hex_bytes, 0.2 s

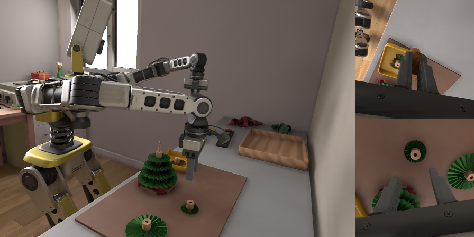R 67 333 623, -1 100 0, -28 0 -96, 46. L 95 211 1074, 0 100 0, 98 0 -19, 9. Base. Camera 471, 2 26 97, 100 -7 0

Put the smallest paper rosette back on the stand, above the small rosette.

8388299AA80080080095D800800800800800800ED6800800800
